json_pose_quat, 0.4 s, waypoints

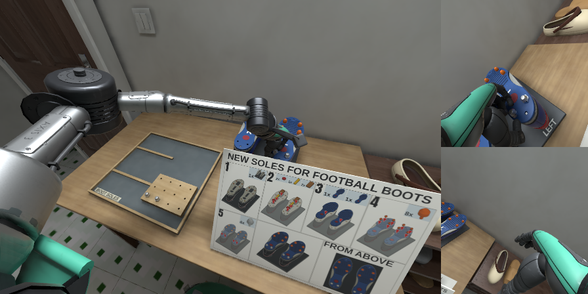R 480 -334 551, 0 0 -100, 100 0 0, 96, tips 15 -12 123, 21 106 124, 4 106 125, -13 107 122, -28 104 102. L 544 8 132, -1 -1 -100, -89 45 0, 16, tips 17 -26 107, 17 -70 108, 7 -43 72, -10 -40 62, -22 -40 57. Base. Head 20 39. Camera 128 30 554, 66 27 -71, 34 -94 -4
{"right": {"position": [0.480, -0.334, 0.551], "rotation": [0.002, -0.706, -0.708, 0.001], "gripper": 0.096, "thumb": [0.015, -0.012, 0.123], "index": [0.021, 0.106, 0.124], "middle": [0.004, 0.106, 0.125], "ring": [-0.013, 0.107, 0.122], "little": [-0.028, 0.104, 0.102]}, "left": {"position": [0.544, 0.008, 0.132], "rotation": [0.005, 0.523, -0.852, 0.001], "gripper": 0.016, "thumb": [0.017, -0.026, 0.107], "index": [0.017, -0.070, 0.108], "middle": [0.007, -0.043, 0.072], "ring": [-0.010, -0.040, 0.062], "little": [-0.022, -0.040, 0.057]}, "base": [0.000, 0.000, 0.000], "head": [0.349, 0.681]}

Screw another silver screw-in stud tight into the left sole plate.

{"right": {"position": [0.480, -0.335, 0.551]}, "left": {"rotation": [0.002, 0.837, -0.547, 0.001], "gripper": 0.015, "thumb": [0.017, -0.025, 0.107], "index": [0.017, -0.067, 0.108], "middle": [0.007, -0.043, 0.073], "ring": [-0.010, -0.040, 0.066], "little": [-0.021, -0.039, 0.059]}}
